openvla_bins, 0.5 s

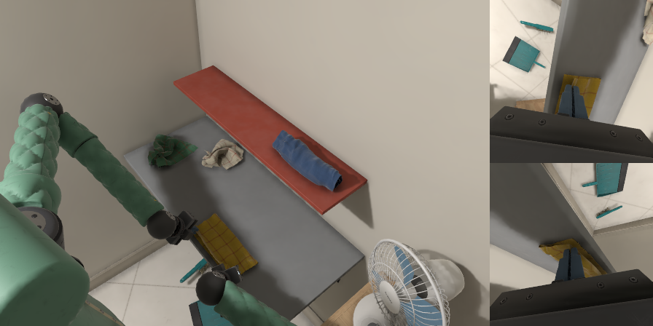R -46 361 1224, 20 10 97, -89 42 14, 2. L -181 238 1341, 35 24 91, 65 -76 -5, 2. Base. Camera 1164, 0 -69 -72

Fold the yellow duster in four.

127 129 129 128 129 127 0 128 129 129 129 129 127 2 128 128 128
